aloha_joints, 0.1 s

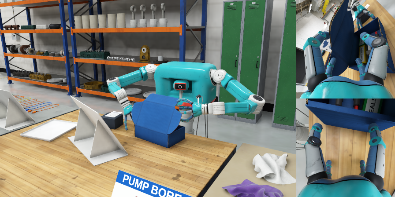R joints 62 52 -59 96 97 -64 93, 484 -134 847, 0 54 -84, 72 -59 -38, 126, tips 0 -72 123, 72 0 124, 0 73 123, -73 0 123. L joints 36 62 -32 101 -39 40 -166, 507 186 992, 29 -95 -12, -96 -28 -8, 88, tips 0 52 123, 52 0 123, 0 -50 123, -52 0 123. Torso joints 386. Base. Camera 1796 788 1454, -82 -51 -26, -53 85 -2
[0.633, 1.079, -0.551, 1.763, -0.678, 0.706, -2.896, 0.70, 0.000, 0.052, 0.123, 0.052, 0.000, 0.123, 0.000, -0.050, 0.123, -0.052, 0.000, 0.123, 1.076, 0.905, -1.037, 1.673, 1.698, -1.114, 1.616, 1.00, 0.000, -0.072, 0.123, 0.072, 0.000, 0.124, 0.000, 0.073, 0.123, -0.073, 0.000, 0.123, 0.386, 0.000, 0.000, 0.000]

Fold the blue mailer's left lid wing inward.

[0.630, 1.073, -0.546, 1.758, -0.678, 0.713, -2.911, 0.82, 0.000, 0.051, 0.123, 0.043, 0.000, 0.122, 0.000, -0.066, 0.121, -0.052, 0.000, 0.123, 1.076, 0.905, -1.037, 1.673, 1.698, -1.114, 1.616, 1.00, 0.000, -0.072, 0.123, 0.072, 0.000, 0.124, 0.000, 0.072, 0.124, -0.073, 0.000, 0.123, 0.386, 0.000, 0.000, 0.000]
